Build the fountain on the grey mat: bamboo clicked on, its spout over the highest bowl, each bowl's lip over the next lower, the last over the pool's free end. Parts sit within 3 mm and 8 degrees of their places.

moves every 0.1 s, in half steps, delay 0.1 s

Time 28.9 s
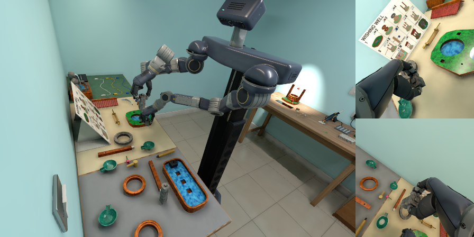C533 R467598445500600501413500451028t516524624i524567625m506567625r490542557l478541552e464586519 L470665490500600500600500503027t516475624i524433625m506433625r490458558l478458552e572609468

L504498493
L509500475500506500500
L517500452500512500500
L527500428500518500500
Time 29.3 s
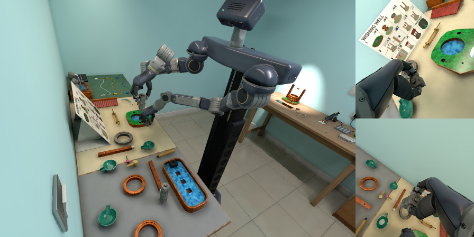C533 R467598445500600501413500451028t516524624i524567625m506567625r490542557l478541552e464586519 L471665486500600500600500500027t516475624i524433625m506433625r490458558l478458552e574611466

L531502407500522500500
L534502395500524500500e525560436
L533502392500526500500e517574409
L535502393500526500500e513576388
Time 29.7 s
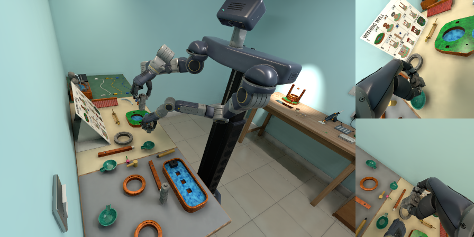C533 R467598445500600501413500451028t516524624i524567625m506567625r490542557l478541552e464586519 L477665466500600500599500483027t516475624i524433625m506433625r490458558l478458552e580624453

L536502394500526500500e511566373
L543502395500528500500e514552365
L549502397501528498500e521536369
L556504401501528498500e529522383
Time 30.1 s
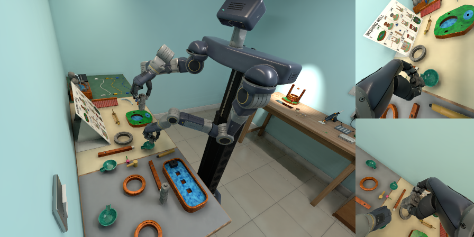C533 R467598445500600501413500451028t516524624i524567625m506567625r490542557l478541552e465586519 L485666443499600499593501463027t516475624i524433625m506433625r490458558l478458552e584636424

L561506404501526498500
L565504408501526498500
L567502409500526500500
L571504414500526500500
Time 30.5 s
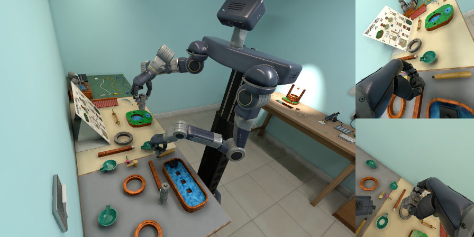C533 R467598445500600501413500451028t516524624i524567625m506567625r490542557l478541552e465586519 L498666423499600500584500445027t516475624i524433625m506433625r490458558l478458552e594636405

L575504416501526498500
L579504420501526498500e554480448
L582504424501526498500e560470438
L583502425500526500500e560464442
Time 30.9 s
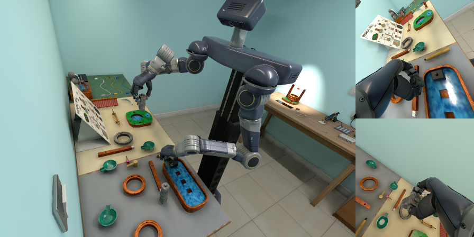C533 R467598445500600501413500451028t516524624i524567625m506567625r490542557l478541552e465586519 L514667404499600500571500430027t516475624i524433625m506433625r490458558l478458552e607631392

L583502425500526500500e556466458
L581506429501524498500e547468469
L576510435501522498500
L558526450500518500500
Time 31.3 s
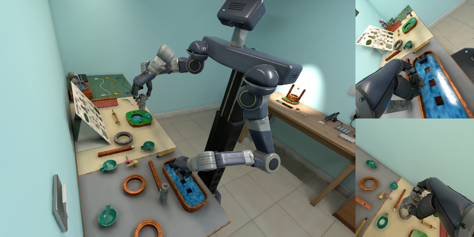C533 R467598445500600501413500451028t516524624i524567625m506567625r490542557l478541552e465586519 L532668388499600500557501418027t516475624i524433625m506433625r490458558l478458552e619624384

L536544468500512500500
L518546485
L506536497
L503520502
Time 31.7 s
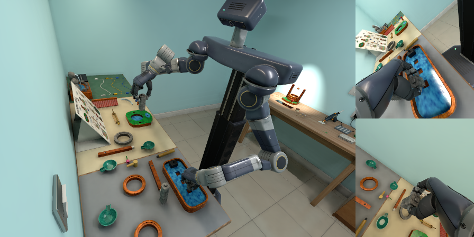C533 R467598445500600501413500451028t516524624i524567625m506567625r490542557l478541552e465586519 L539677382499600501551501414027t516475624i524433625m506433625r490458558l478458552e620623385

Lt499492498i500504499m500504498
hold
hold
hold
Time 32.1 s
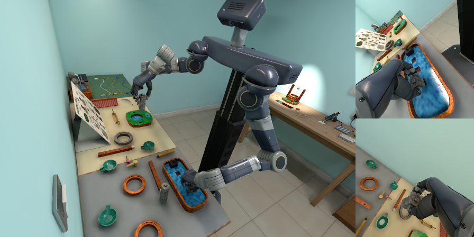C533 R467598445500600501413500451028t516524624i524567625m506567625r490542557l478541552e465586519 L539679382499600501551501414027t515475624i524433625m507433625r490458558l478458552e620623385

hold
L499498502t501492499
hold
L501500503
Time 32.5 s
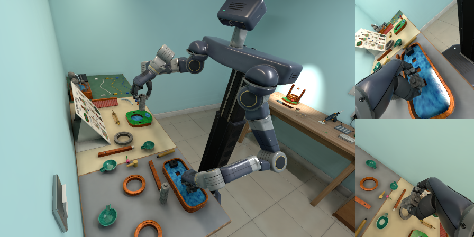C533 R467598445500600501413500451028t516524624i524567625m506567625r490542557l478541552e465586519 L539679382499600500551501414027t515476624i524433625m507433625r490458558l478458552e620623385

hold
hold
L501500503
L502500505499500497500t502492498m499504499
L502502505497498496500
